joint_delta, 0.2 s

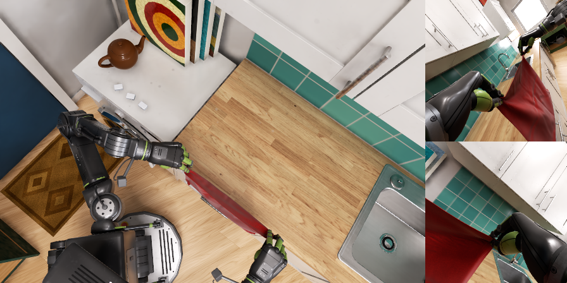R joints 103 32 -79 104 46 -33 56, 545 63 1205, 52 55 -65, 45 47 76, 0, tips 14 40 124, 26 48 125, 3 46 125, -10 43 56, -22 42 51. L joints 87 110 -30 136 109 -58 25, 309 306 1211, 55 -16 -82, -79 23 -57, 0, tips 15 -40 125, 24 -48 125, 6 -49 126, -10 -43 56, -22 -42 51. Torso joints 352. Camera 279 129 2083, 14 28 -95, 98 -14 10

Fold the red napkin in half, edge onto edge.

Rt503518493i495491496m502493496r500500500l501499501 Lt500488496i498504498m499505497r500500500l500500500
